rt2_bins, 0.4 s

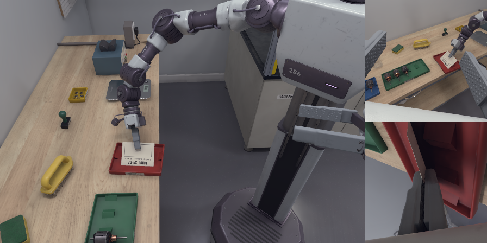R 448 -436 39, 41 60 -69, -54 -44 -71, 2. L 454 71 517, 28 -94 -17, -92 -21 -31, 104. Camera 842 130 827, -55 -48 -69, -66 75 1

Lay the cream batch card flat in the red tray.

0 127 126 128 128 128 128 182 128 128 128 128 128 128 0
